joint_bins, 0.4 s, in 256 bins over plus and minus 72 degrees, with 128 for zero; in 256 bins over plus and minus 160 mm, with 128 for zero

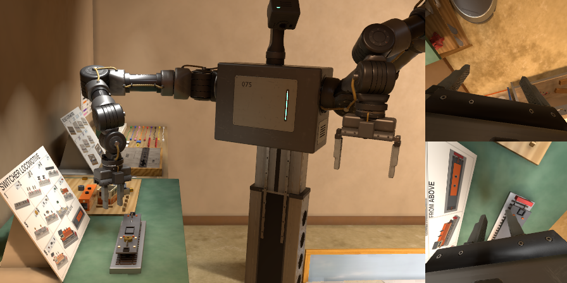R joints 93 59 -115 118 -69 -9 78, 412 -394 99, 0 0 -100, -93 37 0, 41. L joints -31 139 31 121 -58 29 156, 440 367 349, 0 0 -100, 0 100 0, 110. Torso joints 810. Base. Camera 1477 489 605, -88 -44 -21, -45 89 4

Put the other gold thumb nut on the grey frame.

130 157 126 133 127 126 67 95 128 128 128 128 128 128 128 255 128 128 128 128
